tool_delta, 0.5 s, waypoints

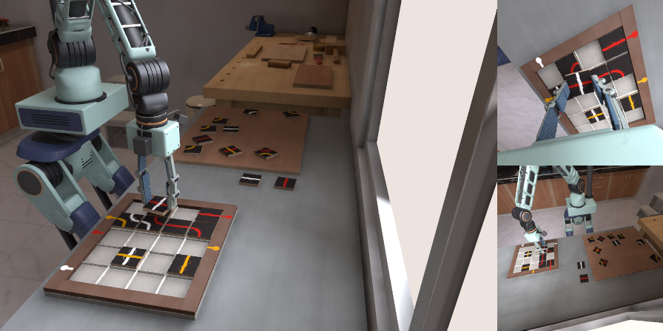R -197 491 798, -1 100 1, 93 1 -37, 54. Base. Camera 573, 1 45 89, 100 -2 0

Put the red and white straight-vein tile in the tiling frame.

R422501518499500480494 B500500500
